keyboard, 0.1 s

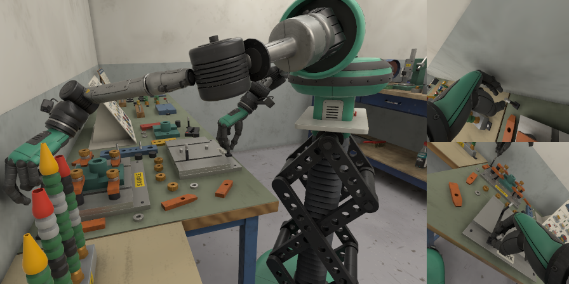R 51 319 856, -7 100 -2, -93 -7 -37, 1, tips 15 38 124, 24 53 125, 7 55 125, -10 41 60, -21 40 54. L -373 275 469, -7 99 -12, 50 14 85, 19, tips 15 -29 125, 23 -64 125, 6 -64 125, -10 -40 65, -21 -39 59. Base. Camera 381, 0 33 94, 100 1 0

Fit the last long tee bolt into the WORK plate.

R> a2 f3 s1 e1 x1 L> f9 x1
